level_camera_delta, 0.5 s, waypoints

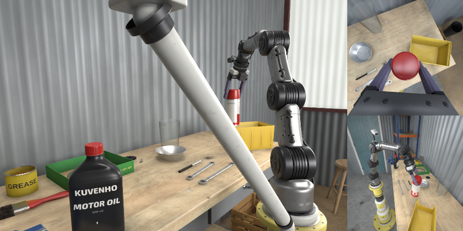R 284 71 1159, -13 90 41, 95 0 31, 64. Camera 362, 0 14 99, 100 2 0

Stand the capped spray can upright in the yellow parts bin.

R557501590501519500486
